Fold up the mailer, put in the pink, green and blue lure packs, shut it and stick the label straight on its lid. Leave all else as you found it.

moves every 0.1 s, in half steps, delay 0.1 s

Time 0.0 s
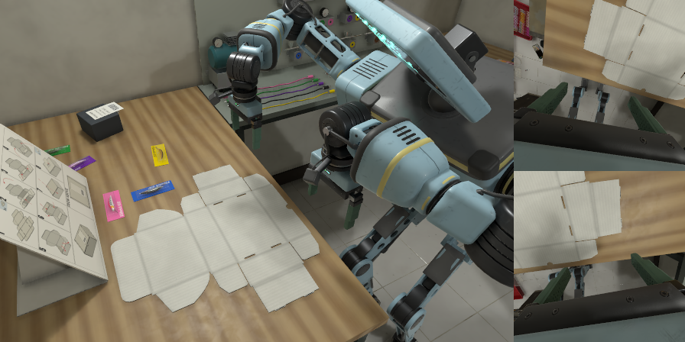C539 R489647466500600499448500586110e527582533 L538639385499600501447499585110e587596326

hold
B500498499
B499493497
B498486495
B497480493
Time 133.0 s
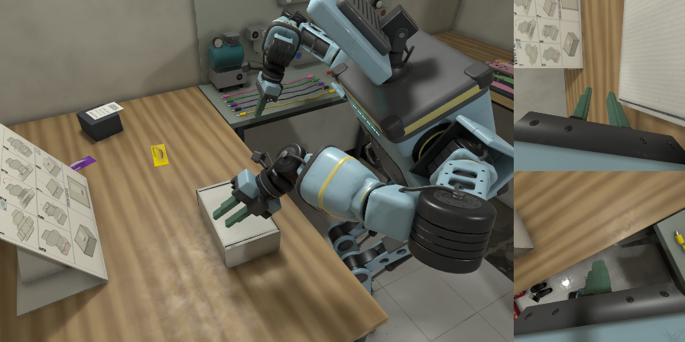C539 R496649510466594495485500599000e533602589 L470647394424565494564576505028e556595336

B527474424
B528473421
B529472420
B529472419
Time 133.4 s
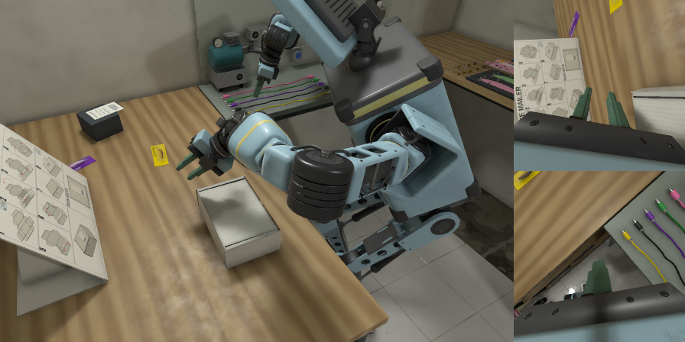C539 R497649547466594503509500600000e551602614 L443647440425565512564576489028e514595364

B529473419
B528473421
B527474424
B526475428
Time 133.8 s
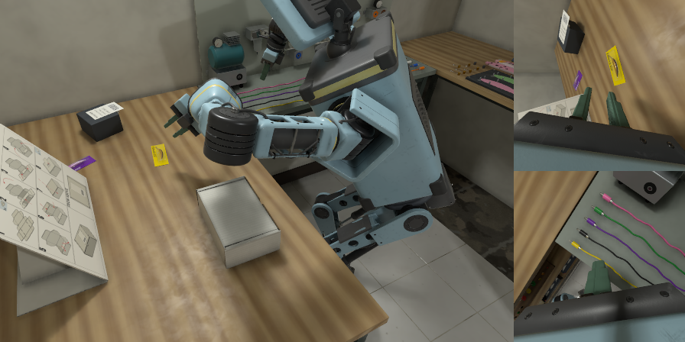C539 R504649578467594510529500596000e568602631 L429647485429565528560576476028e486595391

B524477433
B522480439
B520482445
B517484453
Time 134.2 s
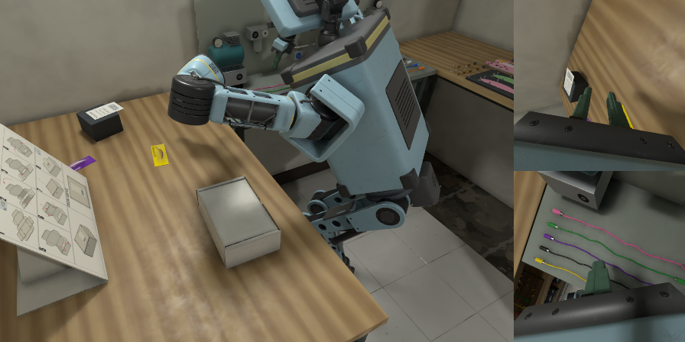C539 R517649606470594516548500588000e591602645 L426647529436565541554576465028e462595427

B514487461
B511490469
B508493478
B505497488
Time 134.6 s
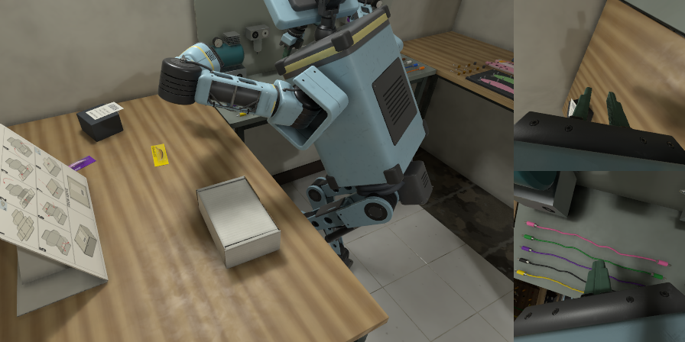C539 R527649620472594519557500582000e607602651 L428647554441565548550576459028e451595451

hold
hold
hold
hold
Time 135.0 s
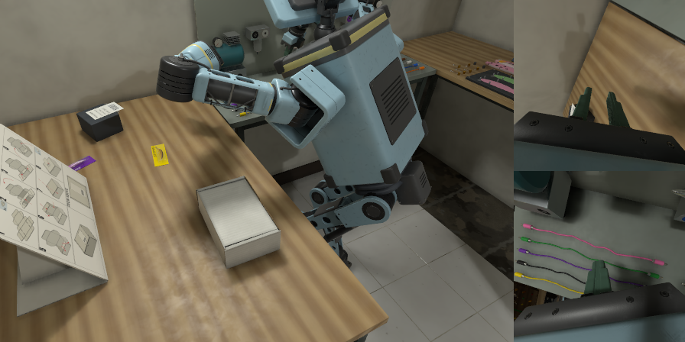C539 R528649621472594520558500581000e609602652 L428647556441564549549576458028e449595455

hold
hold
hold
L469502496501480508500
L439502493502458516500
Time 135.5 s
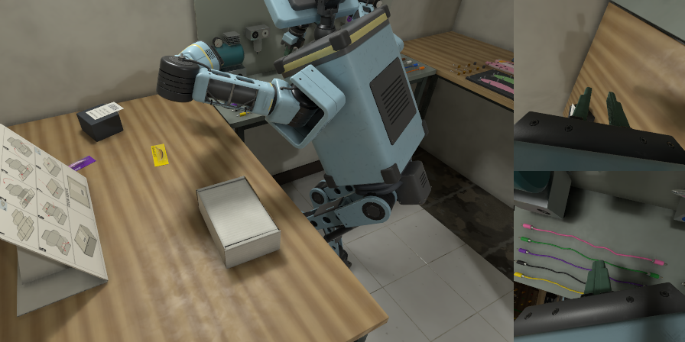C539 R528649621472594520558500581000e609602652 L427647556440564548549577459028e449595457

L427504492502450520500
L425502493503448522500e494504569
L424502491503448522500e499502577
L427502492502450520500
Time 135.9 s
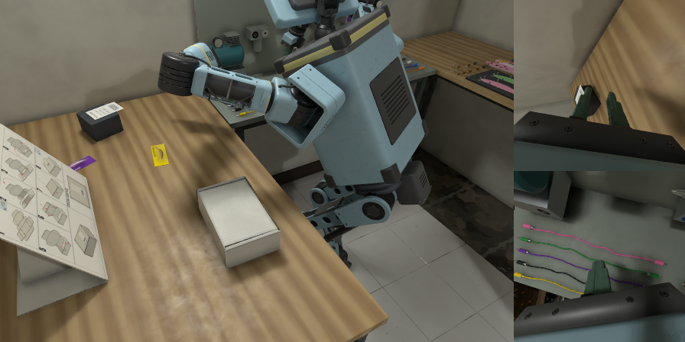C539 R528649621472594520558500581000e609602652 L411648555418553522549585480028e448596471

L426502490502450520500
L426500490503450522500
L427502492503450522500
L429502492502450520500
